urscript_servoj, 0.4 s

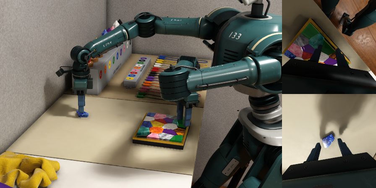R joints 90 30 -112 57 -78 72 -147, 593 -260 39, -1 0 -100, -13 -99 0, 56. L joints 82 4 -100 119 -103 85 129, 240 -46 56, 0 0 -100, -21 98 0, 45. Torso joints 389. Base. Camera 676 1389 715, -18 -92 -35, -98 18 3
servoj([1.5700, 0.5199, -1.9514, 1.0016, -1.3543, 1.2576, -2.5676]) # right
rq_move(125) # right
servoj([1.4230, 0.0664, -1.7469, 2.0815, -1.7928, 1.4817, 2.2521]) # left
rq_move(152) # left
set_torso([0.389])
set_base([0.000, 0.000, 0.0000])

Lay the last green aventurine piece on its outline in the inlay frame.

servoj([1.5375, 0.5074, -1.9518, 0.9761, -1.3602, 1.2339, -2.5771]) # right
rq_move(169) # right
servoj([1.4033, 0.0632, -1.7747, 2.0717, -1.8285, 1.4673, 2.2596]) # left
rq_move(129) # left
